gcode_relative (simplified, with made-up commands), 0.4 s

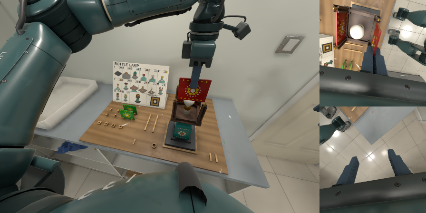R 379 -361 364, 0 1 -100, 88 -47 0, 63. L 419 -26 394, 0 -4 -100, -100 3 0, 3. Base. Head 12 43. Camera 110 17 568, 72 15 -68, 21 -98 0

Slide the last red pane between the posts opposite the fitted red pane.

T2 G91 G1 X-0.2 Y0.4 Z-5.5 A-1.2 B0.2 C-0.2 S0.4
